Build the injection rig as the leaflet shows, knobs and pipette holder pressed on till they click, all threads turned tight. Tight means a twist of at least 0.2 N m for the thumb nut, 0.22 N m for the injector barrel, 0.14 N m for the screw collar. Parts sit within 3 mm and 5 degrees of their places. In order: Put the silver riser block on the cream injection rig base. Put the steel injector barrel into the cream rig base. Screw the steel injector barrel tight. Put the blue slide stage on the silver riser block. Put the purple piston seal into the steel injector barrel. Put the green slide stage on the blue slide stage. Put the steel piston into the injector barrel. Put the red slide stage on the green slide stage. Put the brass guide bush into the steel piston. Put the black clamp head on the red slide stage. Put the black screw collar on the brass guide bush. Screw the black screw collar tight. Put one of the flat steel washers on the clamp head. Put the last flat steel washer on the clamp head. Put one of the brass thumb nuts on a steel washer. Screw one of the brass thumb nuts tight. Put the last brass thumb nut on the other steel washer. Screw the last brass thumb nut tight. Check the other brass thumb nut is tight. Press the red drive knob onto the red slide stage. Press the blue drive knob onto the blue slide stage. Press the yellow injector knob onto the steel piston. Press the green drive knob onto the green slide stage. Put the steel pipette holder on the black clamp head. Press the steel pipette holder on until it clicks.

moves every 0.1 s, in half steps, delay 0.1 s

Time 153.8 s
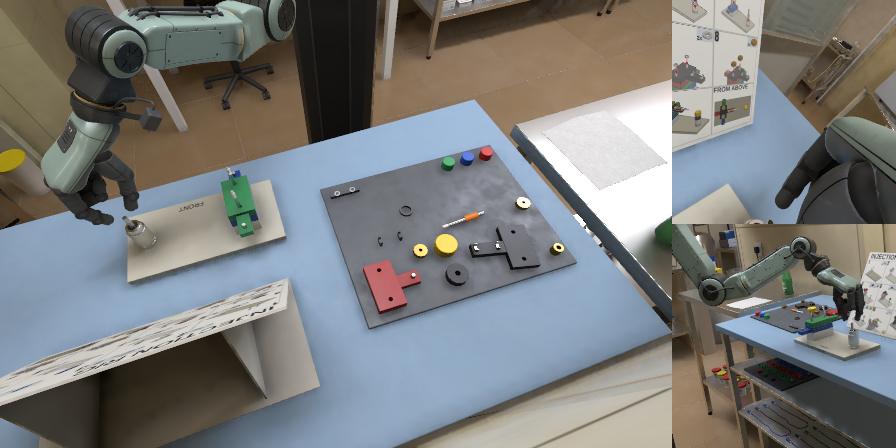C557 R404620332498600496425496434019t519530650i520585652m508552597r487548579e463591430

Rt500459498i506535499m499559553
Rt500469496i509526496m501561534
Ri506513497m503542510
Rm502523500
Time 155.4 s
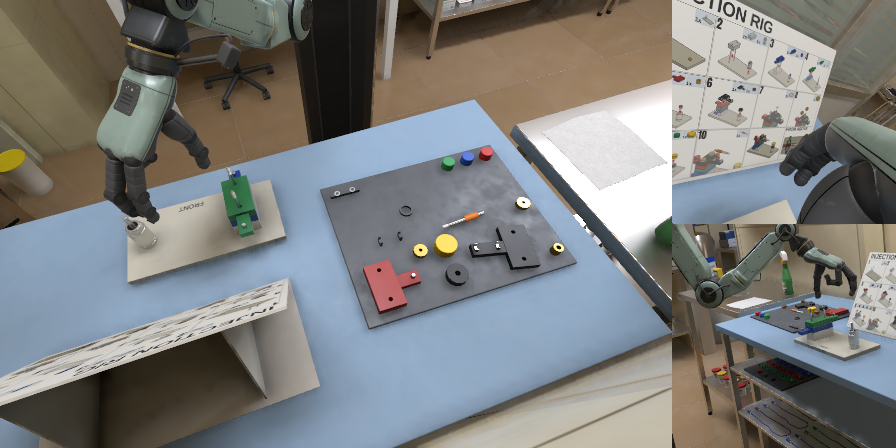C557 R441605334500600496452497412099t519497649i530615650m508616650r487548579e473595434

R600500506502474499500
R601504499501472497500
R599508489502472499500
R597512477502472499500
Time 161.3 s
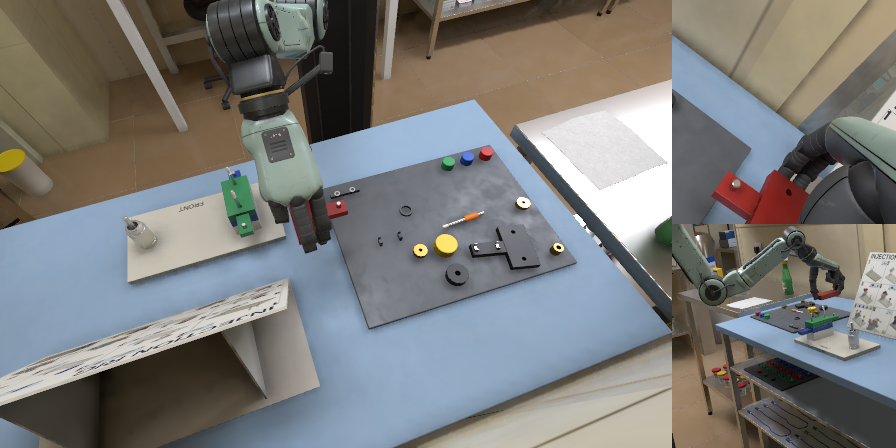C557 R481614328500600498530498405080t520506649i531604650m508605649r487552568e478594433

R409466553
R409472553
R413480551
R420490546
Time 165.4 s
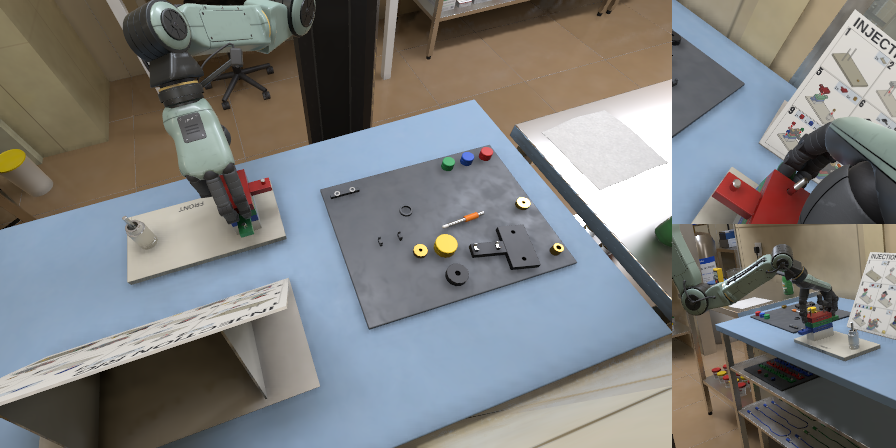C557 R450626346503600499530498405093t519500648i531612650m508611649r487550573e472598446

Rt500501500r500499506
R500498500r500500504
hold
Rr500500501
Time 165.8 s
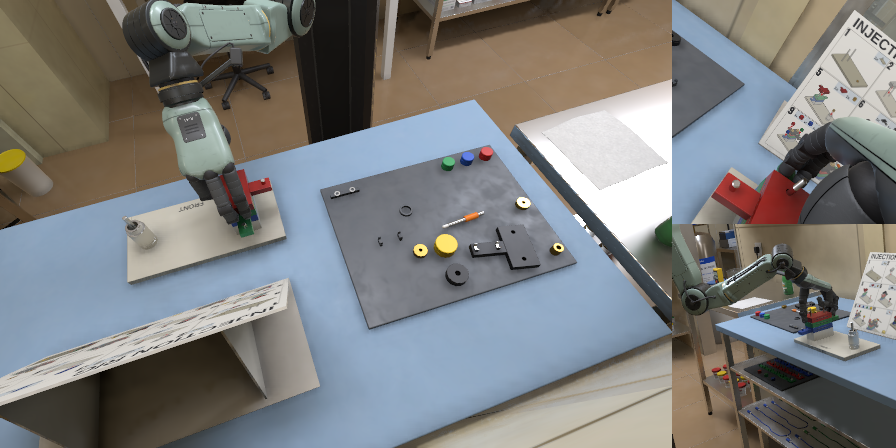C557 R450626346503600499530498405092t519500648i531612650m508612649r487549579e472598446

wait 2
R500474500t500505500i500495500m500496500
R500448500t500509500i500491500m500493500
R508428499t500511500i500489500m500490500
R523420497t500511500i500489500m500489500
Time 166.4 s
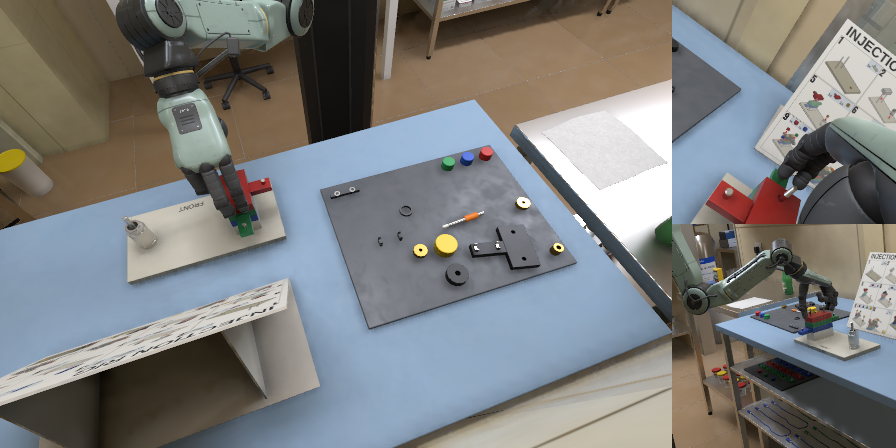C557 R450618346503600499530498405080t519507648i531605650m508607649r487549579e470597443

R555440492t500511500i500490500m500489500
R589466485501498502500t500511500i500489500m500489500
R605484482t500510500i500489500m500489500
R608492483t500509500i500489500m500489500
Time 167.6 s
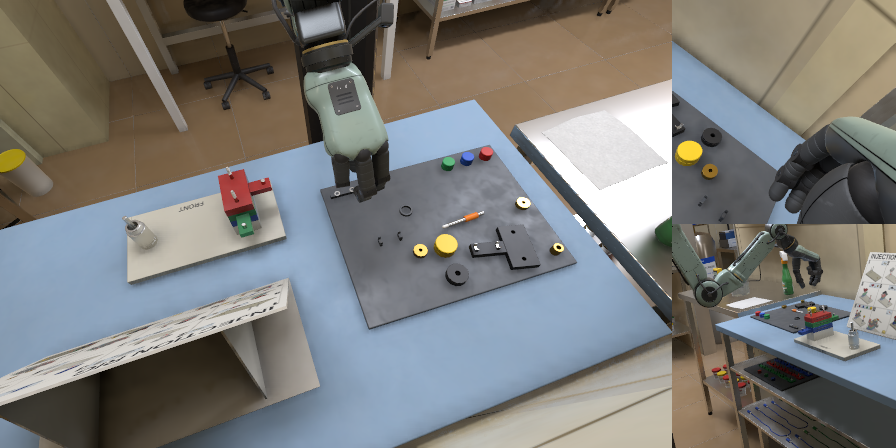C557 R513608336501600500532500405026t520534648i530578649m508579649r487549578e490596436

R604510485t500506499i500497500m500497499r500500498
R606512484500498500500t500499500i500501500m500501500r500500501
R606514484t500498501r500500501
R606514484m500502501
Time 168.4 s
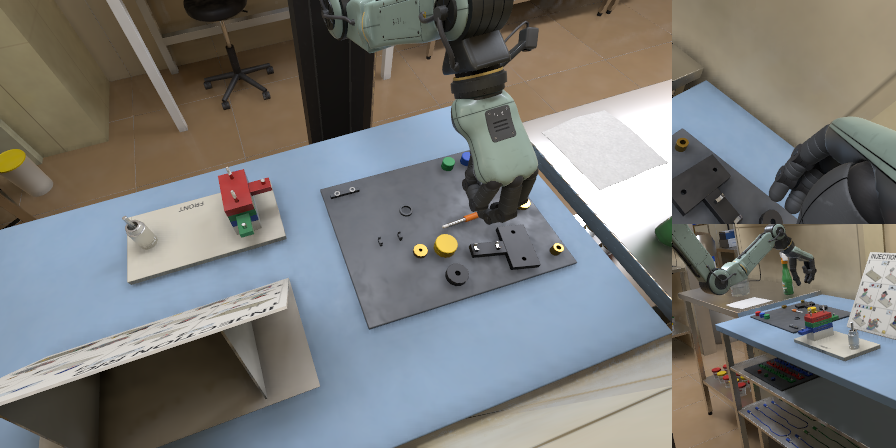C557 R560615329500600500534500406027t520533649i531579650m508579650r487548580e509588426

R603524483500498500500
R600526484
R593530485
R585534486
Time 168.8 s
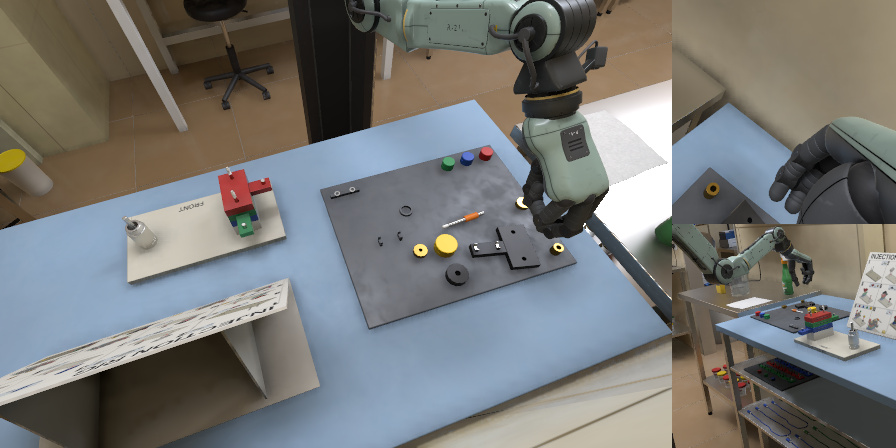C557 R583621326499600501535501406027t520533649i531579650m508579650r487548580e521580420

R565536490
R543536493497498499500
R519524494
hold
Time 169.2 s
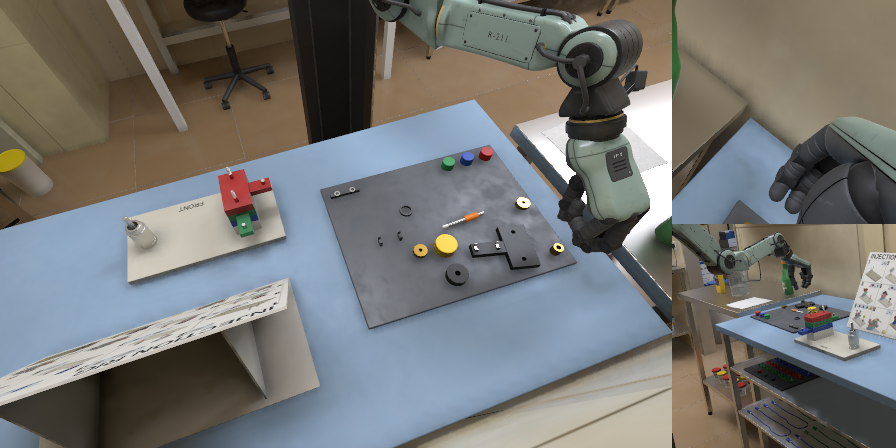C557 R597629324499600501536501407027t520533649i531579650m508579650r487548580e528575417

hold
hold
hold
hold
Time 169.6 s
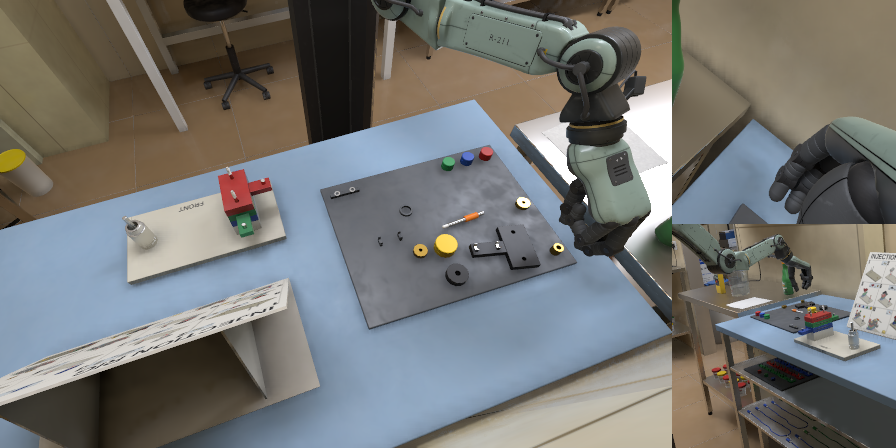C557 R597629324500600500536500407027t520533649i531579650m508579650r487548580e527575417

R500524500
R498548501
R498554501
R500548500497502499500
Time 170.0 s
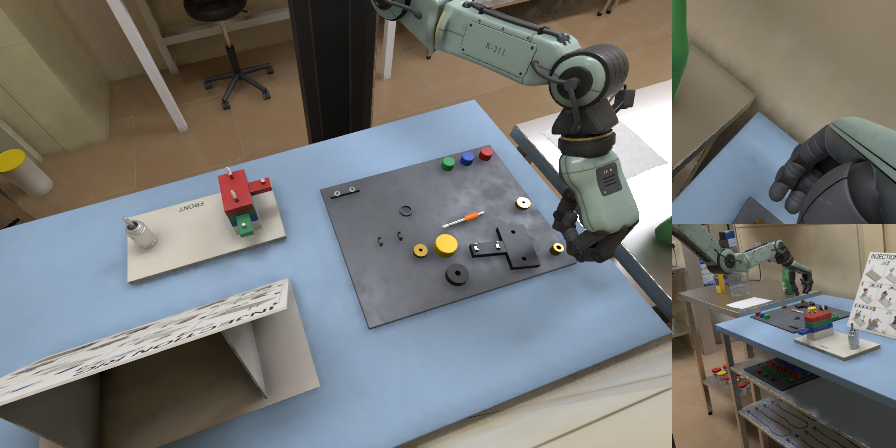C557 R596637324500600500536501407027t520533649i531579650m508579650r487548580e527575417

R500538500
R500530500
R500514500
hold
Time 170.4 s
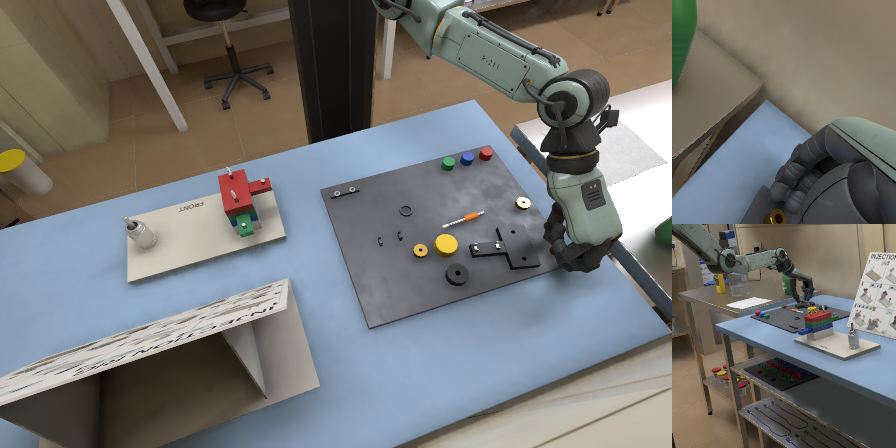C557 R597644324500600499535499406027t520533649i531579650m508579650r487548580e528575417

R498500501
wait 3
Rt500504500i500498500m500497500
Rt500506500i500496500m500495500
Rm500495500
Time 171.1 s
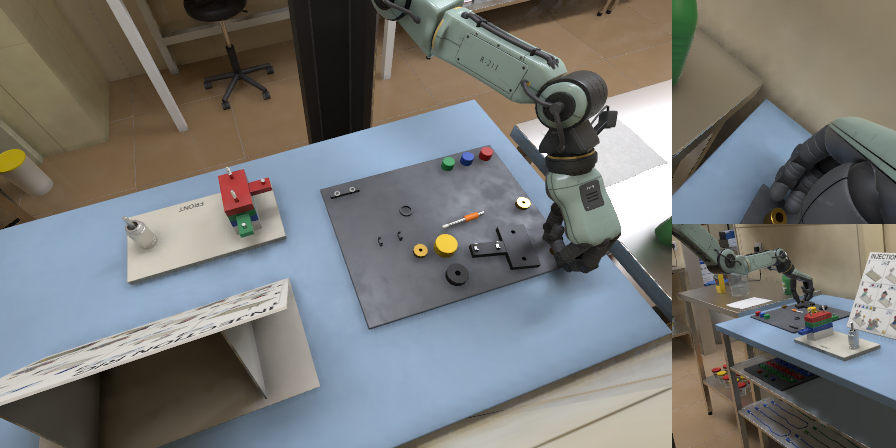C557 R596644324500600499535499406024t520535649i531578650m508578650r487548580e528575417

Rt500505500i500496500m500495500
Rt500504500i500496500m500495500
Rt500504500i500496500m500495500
Rt500505500i500496500m500495500
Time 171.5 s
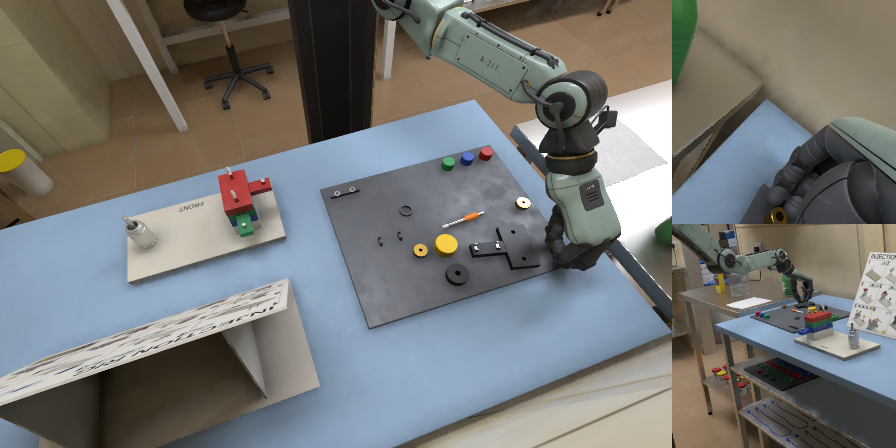C557 R596644324500600499535499406012t520541649i531573650m508571650r487548580e528575417

Rt499499500i500496500m500499500
Rt500502499i499500500m500499499
Rt500506498i499499499m500497498r500500499
Rt501511497i499498499m500496498r500500496
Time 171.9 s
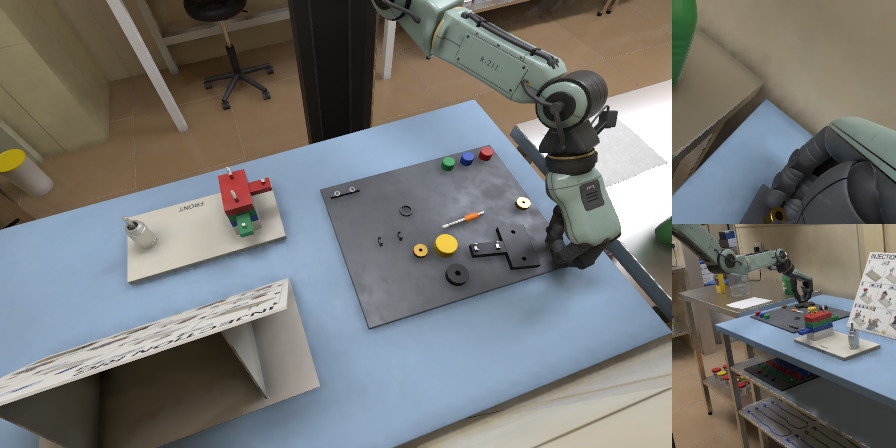C557 R596644324500600499535499406010t520541649i530571650m508569650r487548580e528575417

Rt501508498m500497499
Ri500497499r500500496
Rm499496499r500500497
Rr500500497
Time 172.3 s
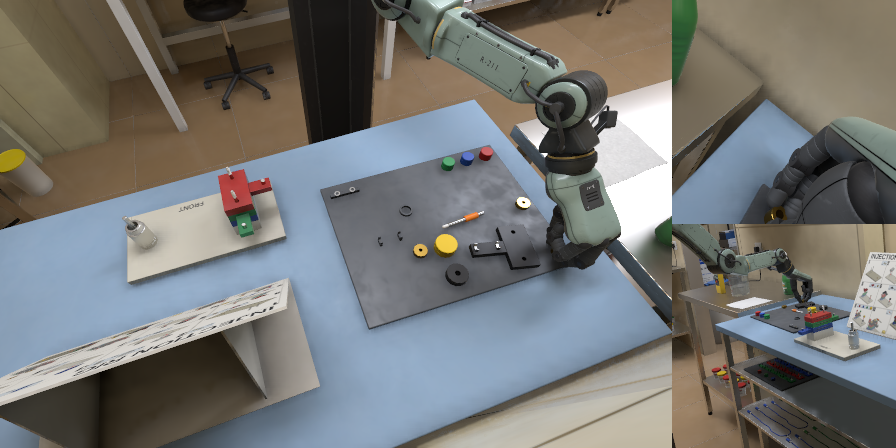C557 R596644324500600499535499406008t520543649i531572650m509569650r487548575e528575417

Rr500501497
Rr500501497
R498488501
R494466500t500506498m500498499r500501497
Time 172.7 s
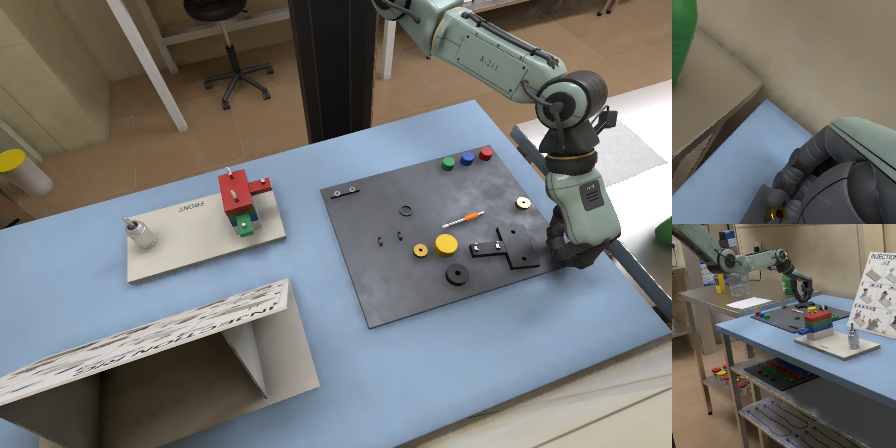C557 R596644324500600499535499406008t520543649i531571650m508568650r487549571e527576417

R476450499
R449448502
R426452505t501507498i499496499m500497498r500502499
R410456503t501508498m500496498
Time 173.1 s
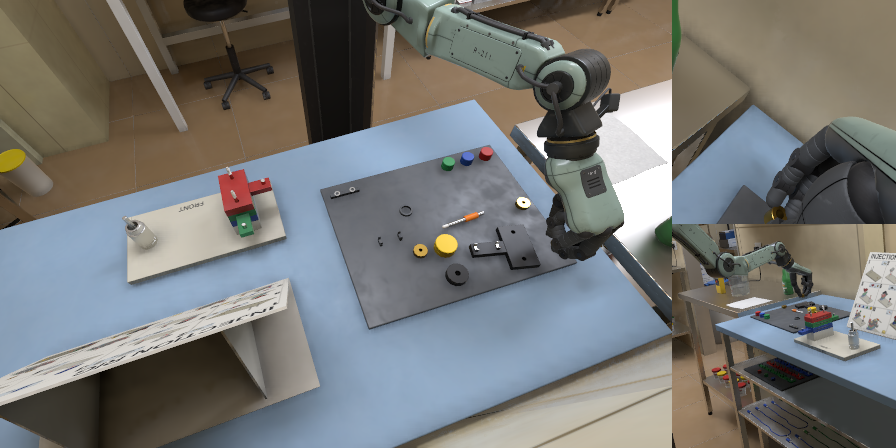C557 R589633324500600499535499406008t520543648i531572650m508569650r487550569e520581421

R404464503t501509497r500501499
R400470505i499495498
R400474505
R399476503
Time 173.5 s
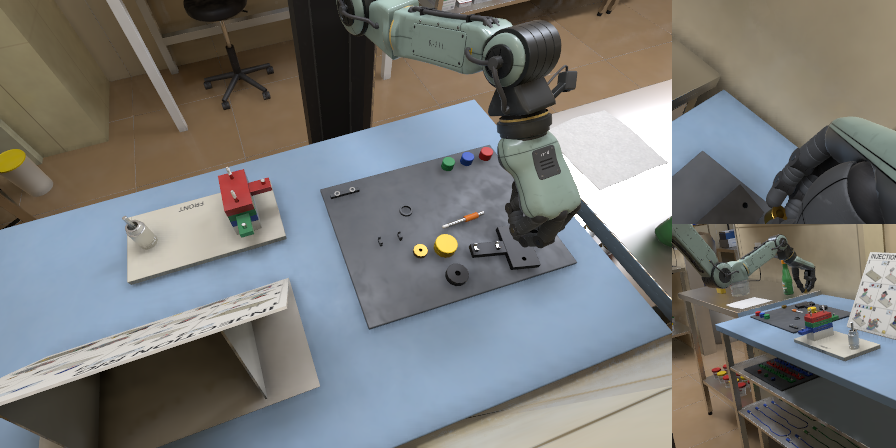C557 R567625325501600499535498406007t520544648i531571650m508569649r487552568e509588426

R398480504
R398482504
R398482504
R396484504
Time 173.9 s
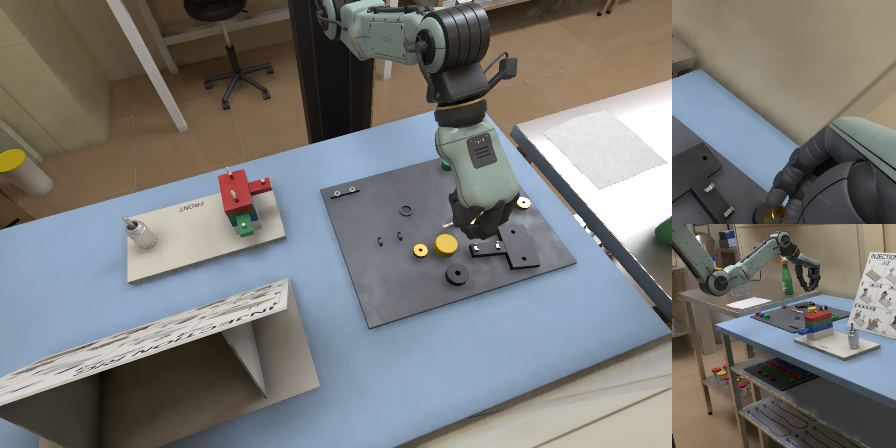C557 R545620326501600499535499406007t520544648i531571649m508569649r487552568e499592429

R396484504
R398486504503500501500
R398486504
R396488504
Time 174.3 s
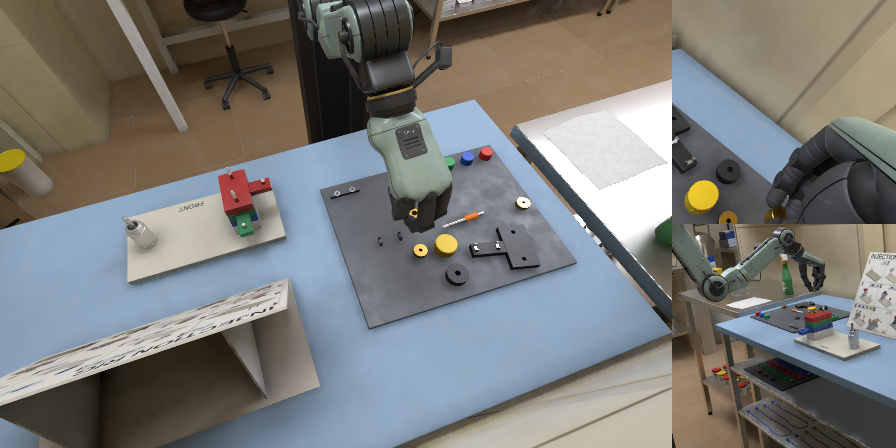C557 R522617327501600499535499406007t520544648i531571649m508569649r487552568e491594432

R398488504
R398490504
R398490504
R398490504
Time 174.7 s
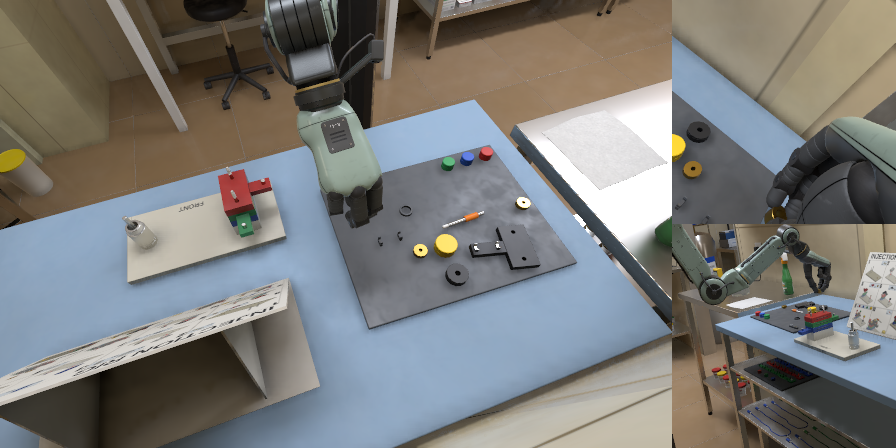C557 R499614328500600499535499406007t520544648i531571649m508569649r487552568e483594432

R398490504
R397492502
R398494504
R398494504
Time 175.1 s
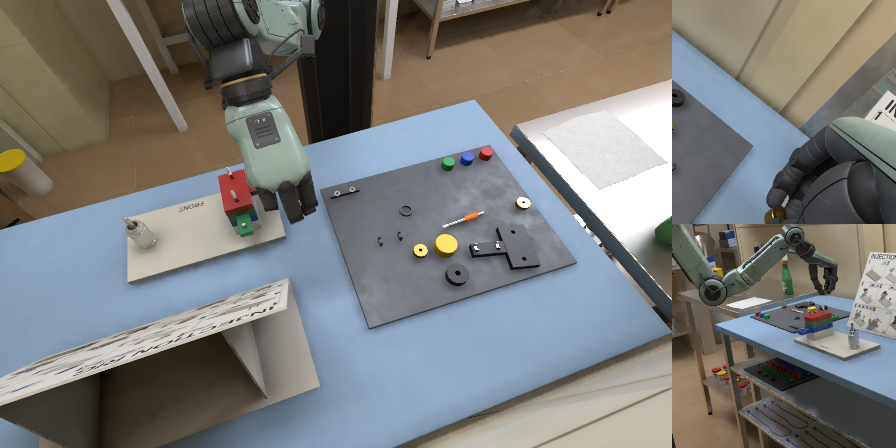C557 R476612329501600500535499406007t520544648i531571649m508569649r487552568e475593430

R398494504t500508498
R398494504
R398498506
R398498506
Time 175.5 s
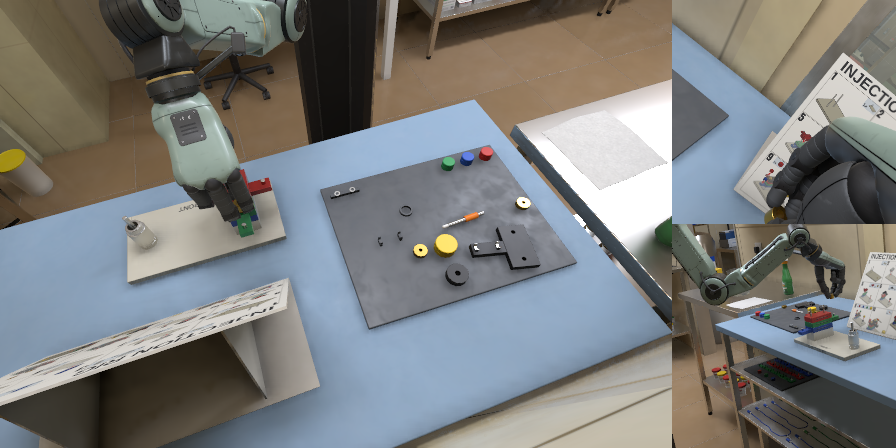C557 R453611330501600500535500406007t519543648i530571649m508569649r487552568e465590428

R398500506
R398500504
R398502504
R399506503
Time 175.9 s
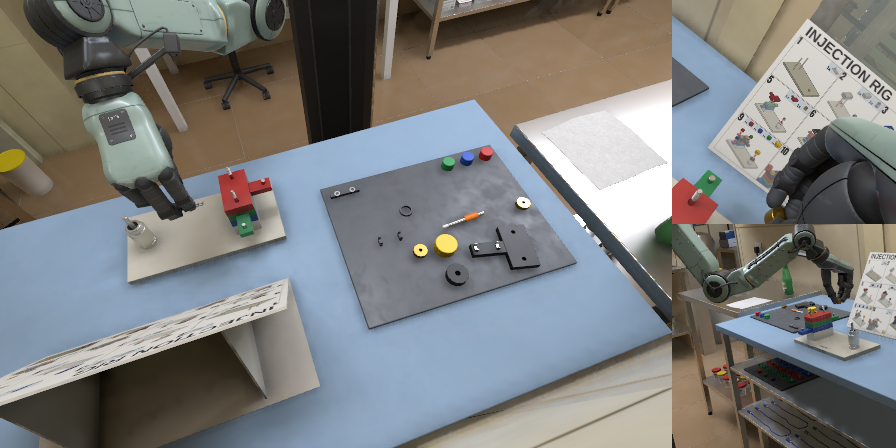C557 R429611331501600500535500406007t519543648i530571649m508569649r487552568e454586424

R406510504
R415512505
R432516504
R451522503
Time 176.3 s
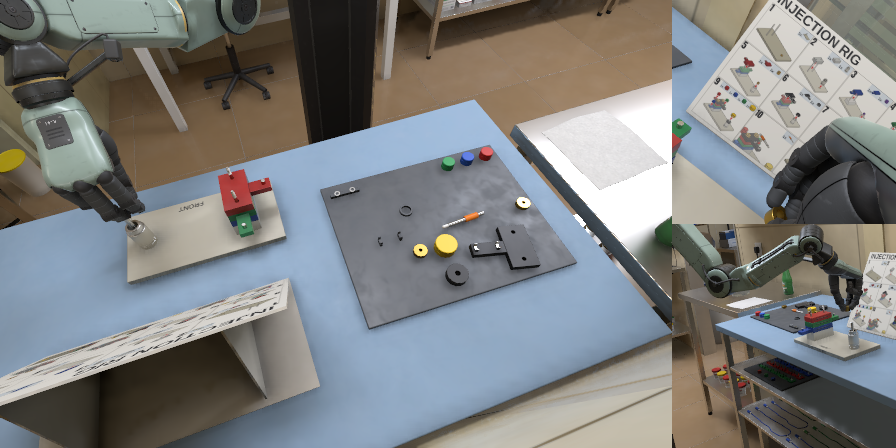C557 R409614332501600500535500406007t519543648i530571649m508569649r487552568e444580422

R472520501
hold
R499500498
hold
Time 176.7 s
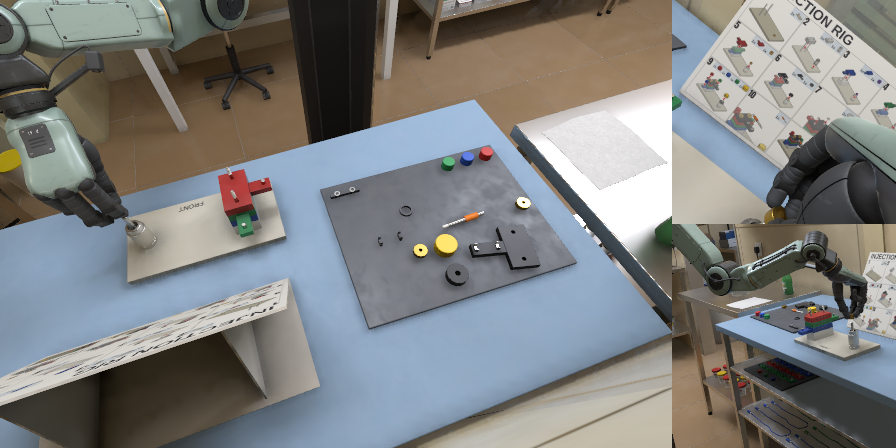C557 R404617332500600500535500406007t519543648i530571649m508569649r487552568e443579422

hold
R501508502
R501516502t501505499i499497499m500498499
R500516500
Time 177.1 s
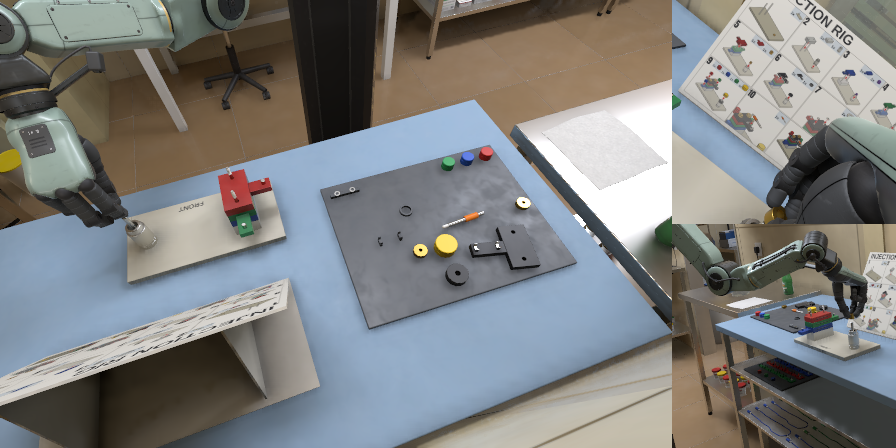C557 R404618332500600500535500406007t519543648i530571649m508569649r487552568e443580422

R500510500
R500510500
R500510500
hold
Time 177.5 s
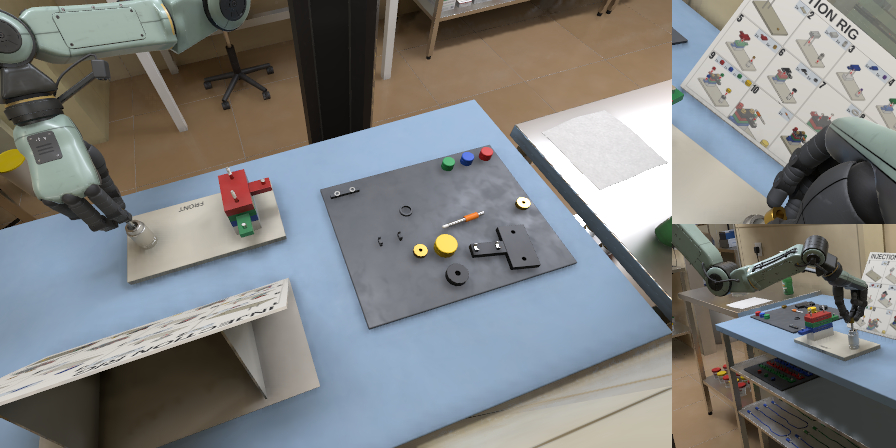C557 R404621332500600500535500406008t520543649i530571649m508569649r487552568e443580423

hold
R501500502
hold
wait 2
R500516500
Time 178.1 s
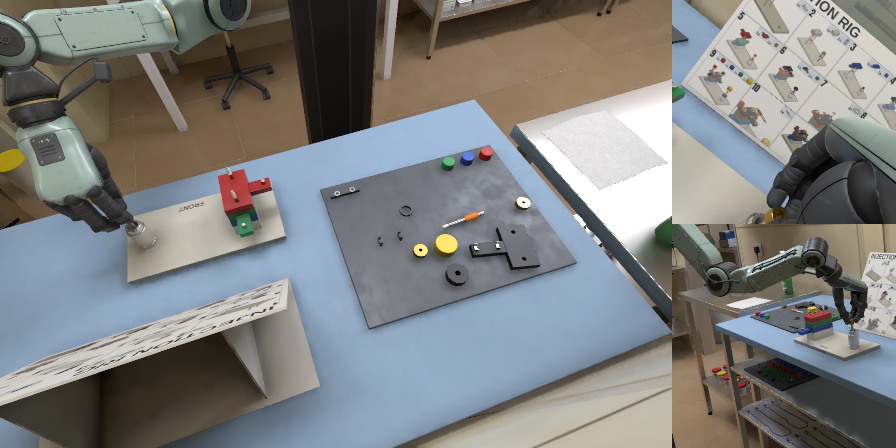C557 R404621332500600500535500406008t520543649i530571649m508569649r487552568e443580423

R500530500
R502530499
R502520499
R500510500
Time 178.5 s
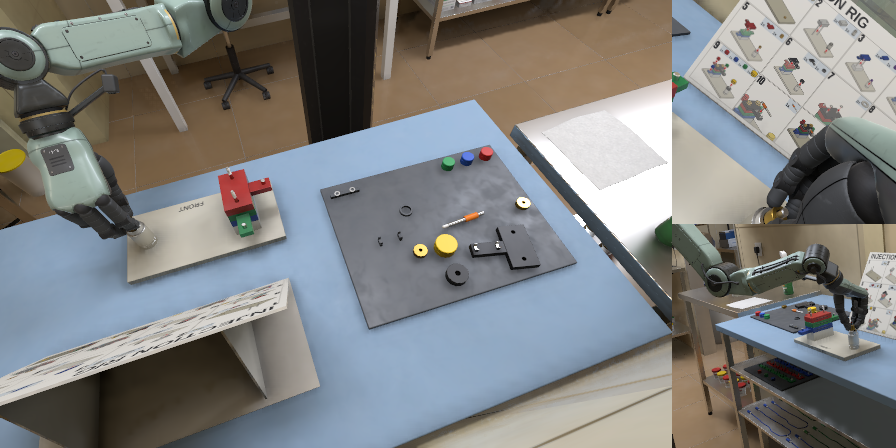C557 R404627332500600500535500406008t520543649i530571649m508569649r487552568e444581423

hold
Rt500507498
Rt501508498i500496499m500497499
Rt501509497i500495499m500496499
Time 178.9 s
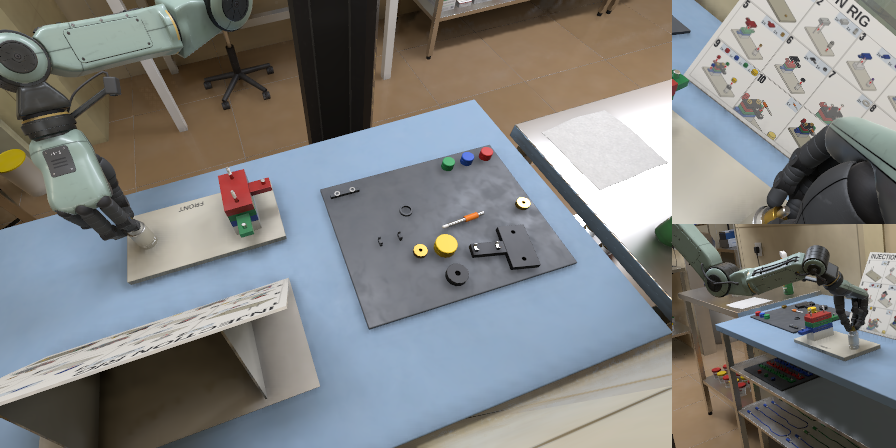C557 R404627332500600500535500406008t519543649i530571649m508569649r487552568e444581423

R502502499
R503502497
R504504498m500496498
R503504503
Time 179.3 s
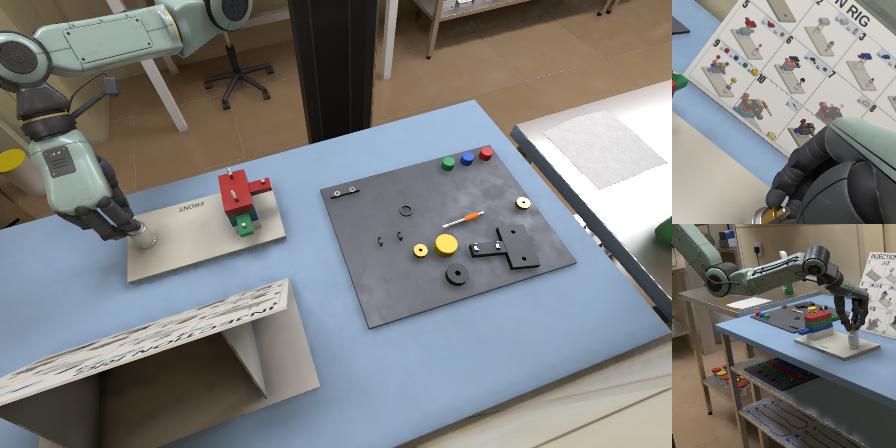C557 R404627331500600500535500406007t519543648i531570649m508568650r487552568e444581423

hold
R502502504
R500502504
R497504503
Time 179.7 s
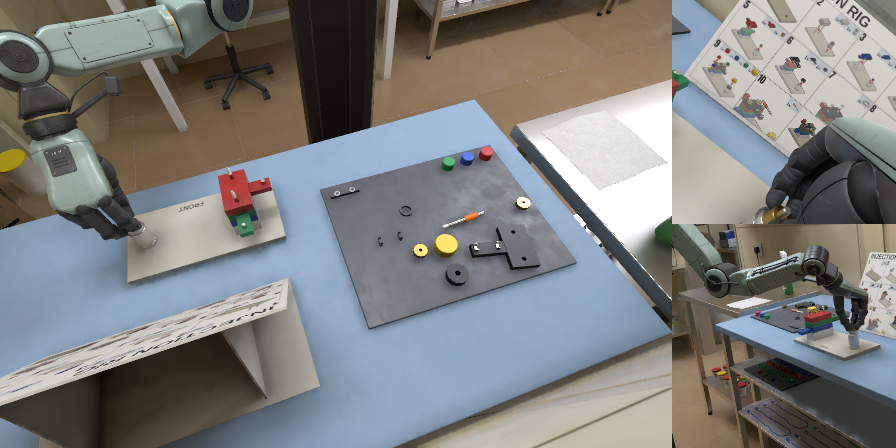C557 R404627332500600500535500406007t519543648i531571649m508569649r487552568e444581424

R496504502
R498502501
R497502499
R499502498
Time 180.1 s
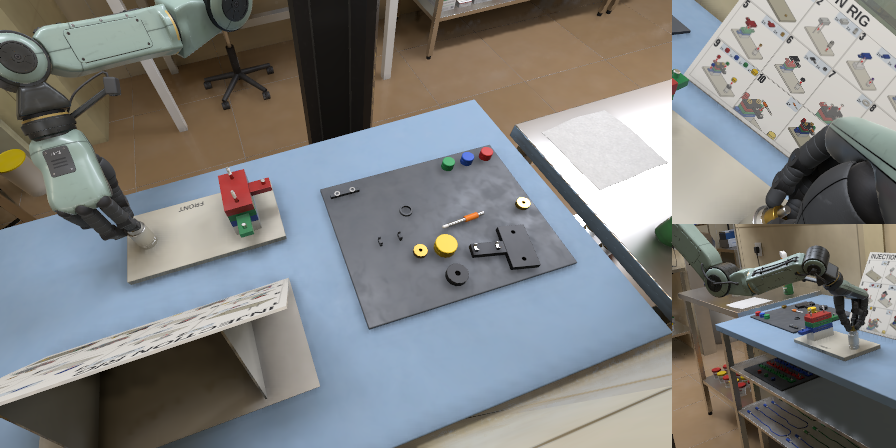C557 R404628332500600500535500406007t520543648i531571650m508569649r487552568e444581423

R503502497
Rt501505499i499497499m500498499
R503498501
R502498504
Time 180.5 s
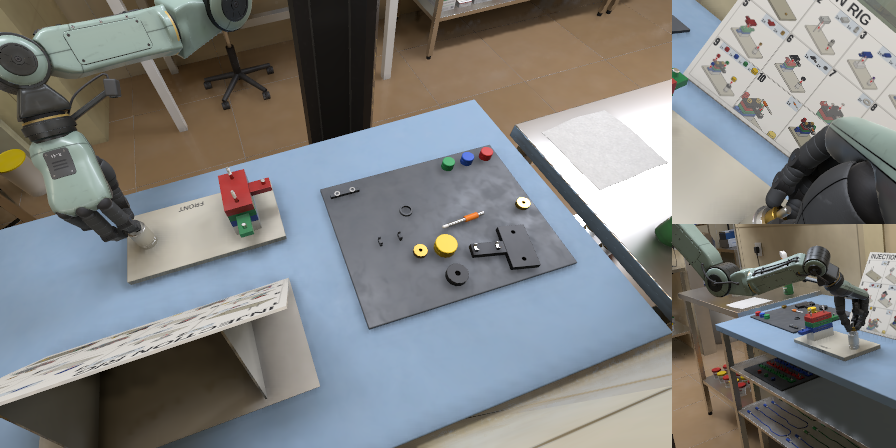C557 R404628332500600500535500406008t520543649i531571650m508569649r487552568e444581423

hold
hold
hold
Rt500503499i499498499m500499499
Rt499500500i500499500m500499500
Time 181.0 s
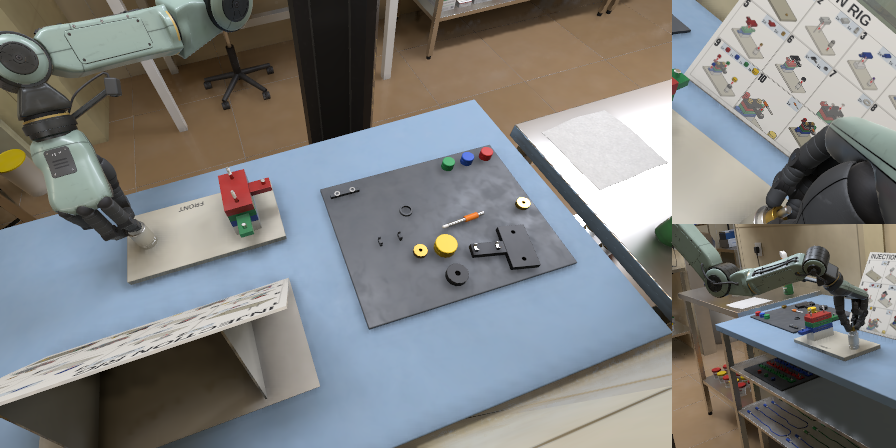C557 R404628332500600500535500406008t520543649i531571650m508569649r487552568e444581423

Rt500499500i500501500m500501500
hold
Rt500499500i500501500m500502500
Rt500499500i500502500
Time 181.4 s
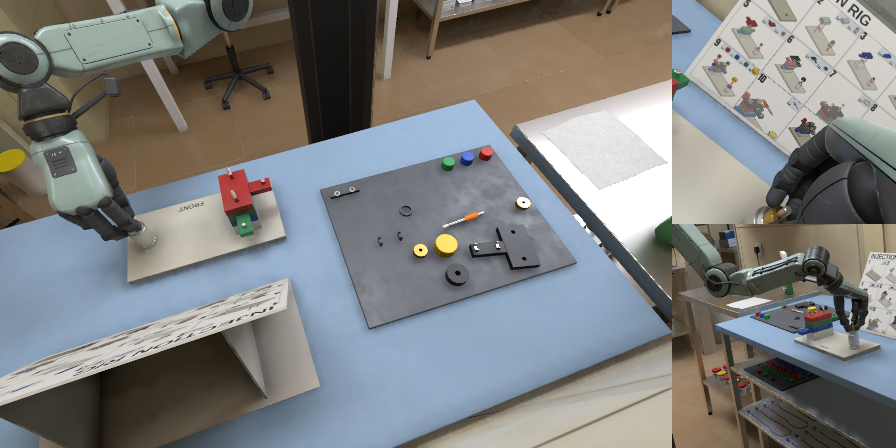C557 R404628332500600500535500406011t519541649i531572650m508570649r487552568e444581423

Rt500495500i500505500m500506500r500500501
Rt500494500i500506500m500506500r500498505
Ri500504500r500497508
Ri500501500r500497508
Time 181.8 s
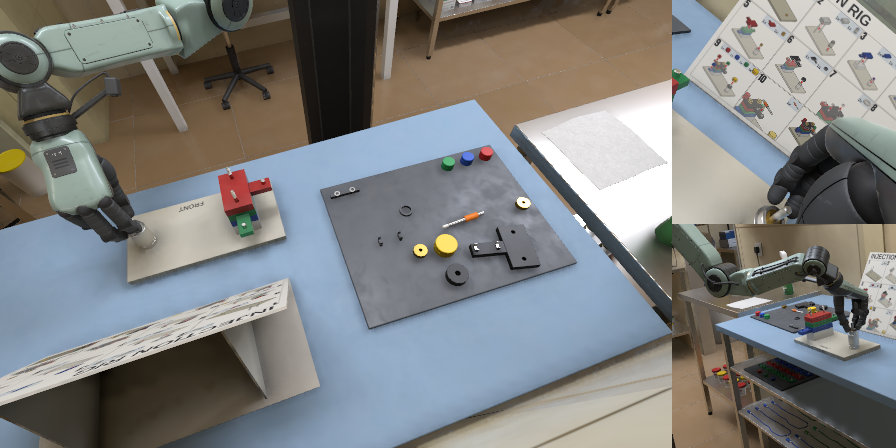C557 R404628332500600500535500406021t519536649i531578650m508576649r487550571e444581423

R500498500i500499500r500499506
Rr500500504
R500498500
R500498500r500500502
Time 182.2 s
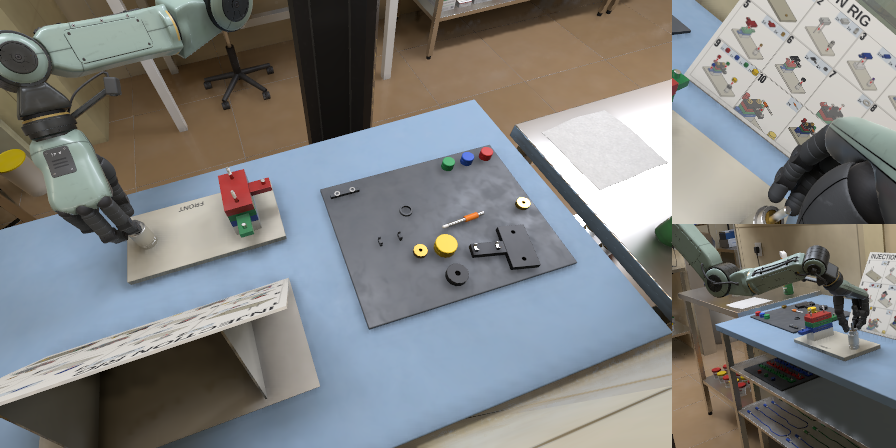C557 R404627332500600500535500406023t519535649i531577650m508577650r487548578e444581423

hold
hold
R500476500t500498500i500502500m500502500
R504452500t500495500i500505500m500506500
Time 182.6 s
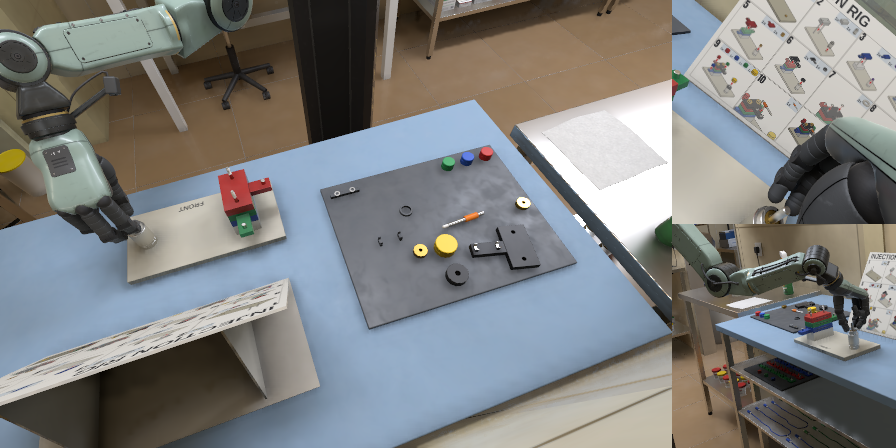C557 R404625332500600500535500406023t519535649i531577650m508577650r487548580e444581423

R528440499t500492500i500508500m500509500
R556440498502502499500t500490500i500510500m500510500
R581452497502504499500t500489500i500511500m500511500
R598468496500504500500t500488500i500511500m500511500
